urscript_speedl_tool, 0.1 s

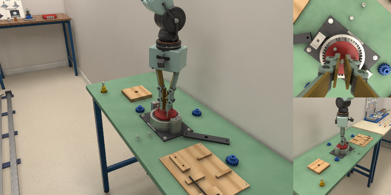R 79 481 836, 0 100 0, -86 0 51, 11. Base. Camera 575, 0 47 88, 100 0 0

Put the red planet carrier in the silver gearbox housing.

speedl(in_tool([0.000, 0.000, 0.000, 0.00, 0.00, -0.35]), a=5)
rq_move(255)
set_base([0.000, 0.000, 0.00])
